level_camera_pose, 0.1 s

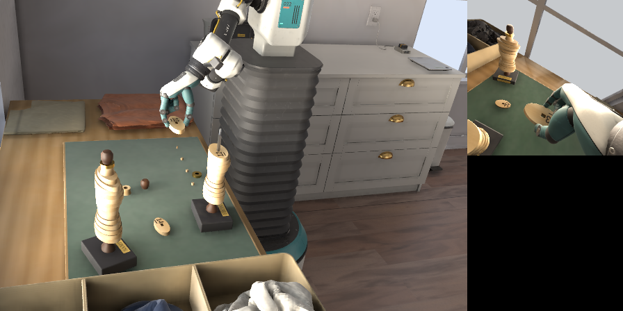R -96 564 1206, 7 98 -20, -94 1 -33, 23, tips 15 19 124, 14 70 125, 7 45 63, -10 43 56, -22 42 50. Base. Camera 822, 5 47 88, 99 -11 0
R476641552507598480406501467023t500500500i500500500m500500500r500500500l500500500 B500500500

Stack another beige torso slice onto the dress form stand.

R489633547507598480405501468007t502527493i504476492r499500501
